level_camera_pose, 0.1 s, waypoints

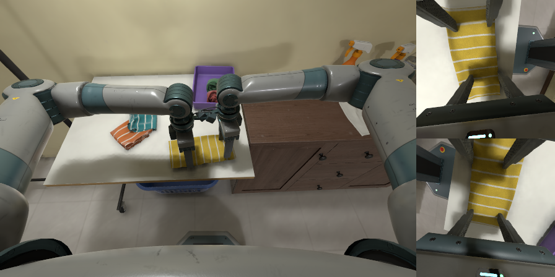R 62 597 365, 1 100 -6, -19 6 98, 72. L -72 597 325, 1 100 -7, 19 -7 -98, 72. Base. Head 0 56. Camera 1443, 0 83 56, 100 0 0
R516649341501600494481506598072 L482649331501600493519493402072 B500500500 E500500

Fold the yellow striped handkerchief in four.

R515650341502600494477507597072 L482649330501600493523493403072 E501499
